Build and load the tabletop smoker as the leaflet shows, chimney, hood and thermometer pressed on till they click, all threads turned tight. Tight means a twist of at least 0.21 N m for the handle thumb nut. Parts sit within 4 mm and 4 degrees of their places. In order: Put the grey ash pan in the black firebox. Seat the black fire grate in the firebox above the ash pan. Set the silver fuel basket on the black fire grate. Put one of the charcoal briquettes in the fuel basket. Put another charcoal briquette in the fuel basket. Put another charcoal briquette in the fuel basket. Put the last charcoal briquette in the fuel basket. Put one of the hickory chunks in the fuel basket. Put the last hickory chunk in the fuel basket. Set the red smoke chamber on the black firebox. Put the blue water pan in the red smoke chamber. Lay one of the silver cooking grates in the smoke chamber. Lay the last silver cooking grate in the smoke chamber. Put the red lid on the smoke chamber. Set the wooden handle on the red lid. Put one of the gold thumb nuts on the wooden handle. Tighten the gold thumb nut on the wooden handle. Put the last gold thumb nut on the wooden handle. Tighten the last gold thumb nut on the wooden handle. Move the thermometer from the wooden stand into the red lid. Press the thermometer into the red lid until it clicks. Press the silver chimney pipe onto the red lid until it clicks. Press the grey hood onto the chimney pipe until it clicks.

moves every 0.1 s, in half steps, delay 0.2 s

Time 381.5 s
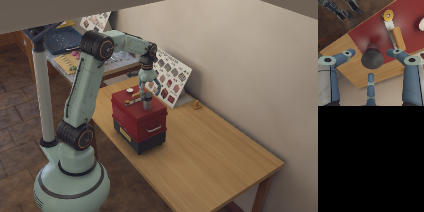C535 R488728604500600498540502592084t500450646i543525646m457525646e441635538

R500428500
R500450500
R500474500
hold
hold
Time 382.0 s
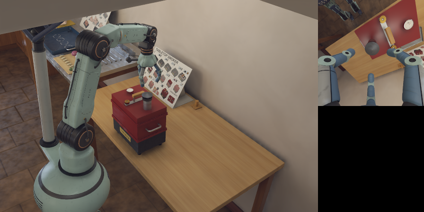C535 R488709604501600498540501592085t500449646i543525646m456525646e439633535

hold
hold
hold
hold
hold
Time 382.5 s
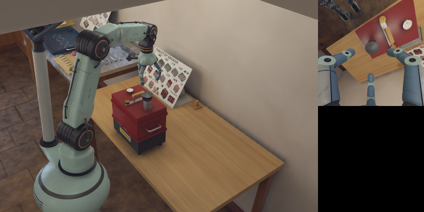C535 R488709604500600498540502592085t500449646i543525646m456525646e439633535

hold
hold
hold
hold
hold
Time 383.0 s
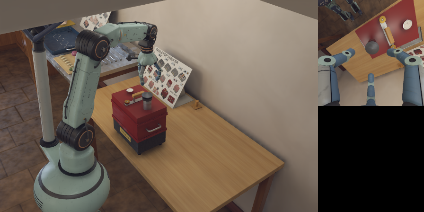C535 R488709604500600498540502592085t500449646i543525646m456525646e439633535

done
